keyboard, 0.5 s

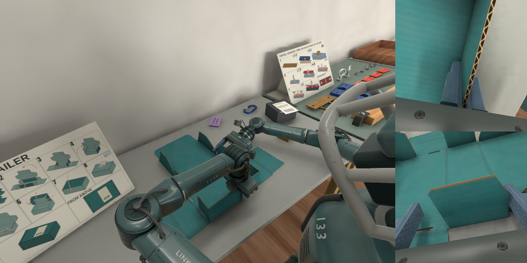R 55 603 631, -76 34 -55, -58 0 81, 106. L 98 610 440, 13 99 10, 59 0 -81, 2. Base. Camera 633, -6 59 81, 100 10 0

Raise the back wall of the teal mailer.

R> d1 s1 L> r1 x2
